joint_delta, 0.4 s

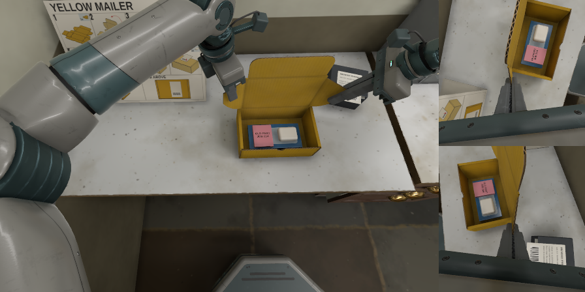R joints 85 35 -86 85 96 -64 -22, 728 -105 136, 16 44 -88, 94 -35 -1, 2. L joints 95 33 -94 79 99 -78 -22, 728 181 161, 7 -19 -98, -92 -38 1, 2. Torso joints 679. Base. Camera 383 211 636, 38 1 -92, -1 -100 -1

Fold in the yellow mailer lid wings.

R527515453623356539855498 L516512479575455525778498 T498 B500500500
